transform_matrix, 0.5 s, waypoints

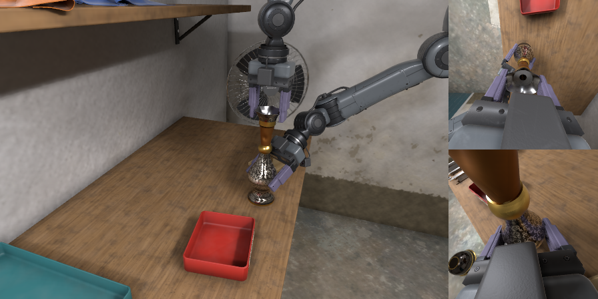R 474 -93 67, 53 63 -57, 76 -65 0, 79. L 472 -93 250, -1 0 -100, 97 -24 -1, 63. Base. Camera 420 575 488, 21 -87 -45, -97 -24 1
right matrix: 0.372 0.763 0.528 0.474 0.438 -0.646 0.625 -0.093 0.818 -0.001 -0.575 0.067; gripper: 0.079
left matrix: 0.245 0.970 -0.005 0.472 0.970 -0.245 0.000 -0.093 -0.001 -0.005 -1.000 0.250; gripper: 0.063
base: 0.000 0.000 0.000

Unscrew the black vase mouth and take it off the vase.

right matrix: 0.372 0.762 0.529 0.474 0.438 -0.647 0.624 -0.093 0.818 -0.001 -0.575 0.067; gripper: 0.069
left matrix: -0.698 0.716 -0.001 0.472 0.716 0.698 0.000 -0.094 0.001 -0.001 -1.000 0.251; gripper: 0.053
